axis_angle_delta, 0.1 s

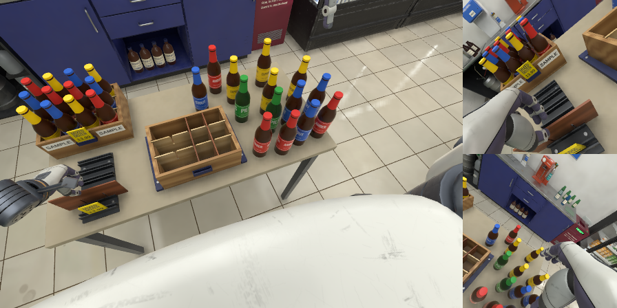R 489 -330 522, 0 0 -100, 100 0 0, 96, tips 15 -12 123, 21 106 124, 4 106 125, -13 107 122, -28 104 102. L 487 332 133, 0 0 -100, -100 0 0, 13, tips 14 -33 125, 23 -61 125, 6 -61 125, -10 -40 66, -21 -40 59. Base. Head -20 61. Camera 112 -23 744, 46 -17 -87, -35 -94 0

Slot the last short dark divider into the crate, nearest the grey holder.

right position: 0.0 0.0 0.0
left position: 0.0 0.0 -1.0; gripper: 1.3; thumb: 0.0 0.0 0.0; index: 0.0 0.0 0.0; middle: 0.0 0.0 0.0; ring: 0.0 0.0 0.0; little: 0.0 0.0 0.0
base: 0.0 0.0 0.0
